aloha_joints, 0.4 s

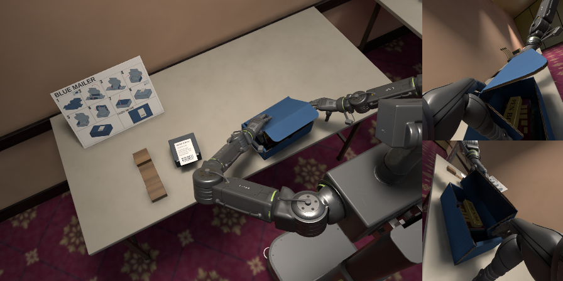R joints 78 62 -120 108 -17 -10 93, 487 -191 864, 22 20 -96, 71 64 29, 81, tips 12 -11 103, 17 81 106, 3 90 105, -10 90 102, -23 87 86. L joints 74 43 -112 93 28 10 60, 520 47 894, 5 -52 -85, -59 67 -45, 81, tips 13 12 103, 18 -92 103, 3 -89 106, -11 -85 103, -24 -85 88. Torso joints 772. Base. Camera -85 491 2112, 48 -15 -87, -45 -89 -9
[1.294, 0.749, -1.947, 1.618, 0.496, 0.171, 1.049, 1.00, 0.013, 0.012, 0.103, 0.018, -0.092, 0.103, 0.003, -0.089, 0.106, -0.011, -0.085, 0.103, -0.024, -0.085, 0.088, 1.368, 1.078, -2.097, 1.885, -0.290, -0.175, 1.619, 1.00, 0.012, -0.011, 0.103, 0.017, 0.081, 0.106, 0.003, 0.090, 0.105, -0.010, 0.090, 0.102, -0.023, 0.087, 0.086, 0.772, 0.000, 0.000, 0.000]

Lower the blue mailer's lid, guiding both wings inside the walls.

[1.287, 0.750, -1.937, 1.624, 0.497, 0.150, 1.043, 1.00, 0.014, 0.011, 0.103, 0.017, -0.091, 0.103, 0.003, -0.088, 0.106, -0.011, -0.086, 0.102, -0.024, -0.085, 0.088, 1.377, 1.096, -2.101, 1.888, -0.291, -0.158, 1.614, 0.86, 0.012, -0.001, 0.104, 0.018, 0.077, 0.105, 0.003, 0.080, 0.105, -0.010, 0.081, 0.102, -0.023, 0.079, 0.090, 0.772, 0.000, 0.000, 0.000]
